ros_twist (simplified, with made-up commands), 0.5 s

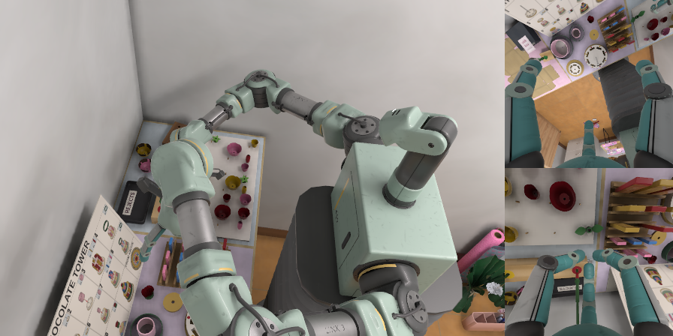R 474 -239 157, -7 13 -99, 52 85 8, 15, tips 0 -15 147, 13 8 147, -13 8 146. L 446 99 519, 0 0 -100, 0 -100 0, 142, tips 0 82 147, 71 -41 147, -71 -41 147. Base. Camera 381 515 1291, -6 -62 -78, -99 -4 11

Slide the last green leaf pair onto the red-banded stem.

right_twist: {linear: {x: -0.029, y: 0.032, z: -0.106}, angular: {x: 0.07, y: 0.02, z: -0.62}}
right_gripper: {position: 0.015}
right_thumb: {thumb_x: 0.000, thumb_y: 0.000, thumb_z: 0.000}
right_index: {index_x: 0.000, index_y: 0.000, index_z: 0.000}
right_middle: {middle_x: 0.000, middle_y: 0.000, middle_z: 0.000}
left_twist: {linear: {x: 0.000, y: 0.001, z: 0.000}, angular: {x: 0.00, y: 0.00, z: 0.00}}
left_gripper: {position: 0.142}
left_thumb: {thumb_x: 0.000, thumb_y: 0.000, thumb_z: 0.000}
left_index: {index_x: 0.000, index_y: 0.000, index_z: 0.000}
left_middle: {middle_x: 0.000, middle_y: 0.000, middle_z: 0.000}
cmd_vel: {linear: {x: 0.000, y: 0.000}, angular: {z: 0.000}}
